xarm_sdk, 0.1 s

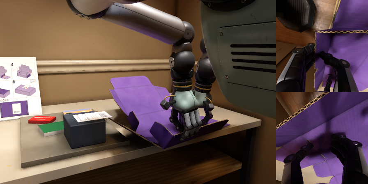R 526 -195 28, 18 2 -98, 21 98 6, 50, tips 0 -35 145, 23 34 146, 0 33 147, -23 32 147. L 429 -70 52, -1 -9 -100, 98 22 -3, 0, tips 0 1 137, 23 -10 146, 0 -12 146, -23 -13 146. Base. Camera -108 340 321, 89 -41 -20, -41 -91 2
right.set_servo_cartesian([526.1, -194.6, 28.4, 176.6, 9.6, 167.5])
right.set_gripper_position(337)
right.move_thumb(0.0, -35.2, 145.1)
right.move_index(23.0, 33.7, 146.4)
right.move_middle(0.0, 32.5, 146.8)
right.move_ring(-23.0, 32.5, 146.8)
left.set_servo_cartesian([428.6, -70.3, 52.1, -178.1, 4.7, 102.8])
left.set_gripper_position(0)
left.move_thumb(0.0, 1.1, 137.3)
left.move_index(23.0, -10.5, 145.9)
left.move_middle(0.0, -11.9, 145.9)
left.move_ring(-23.0, -12.9, 146.4)
base.move(0.0, 0.0, 0.0)

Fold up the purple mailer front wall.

right.set_servo_cartesian([527.0, -195.3, 28.5, 176.6, 9.6, 167.5])
right.move_thumb(0.0, -34.7, 145.0)
right.move_index(23.0, 33.3, 146.3)
right.move_middle(0.0, 32.9, 146.9)
right.move_ring(-23.0, 32.8, 146.9)
left.set_servo_cartesian([428.4, -70.9, 51.3, -177.8, 4.9, 103.0])
left.move_thumb(0.0, -12.0, 129.4)
left.move_index(23.0, 0.1, 140.8)
left.move_middle(0.0, 2.6, 139.1)
left.move_ring(-23.0, 5.1, 137.6)
base.move(0.0, 0.1, 0.0)
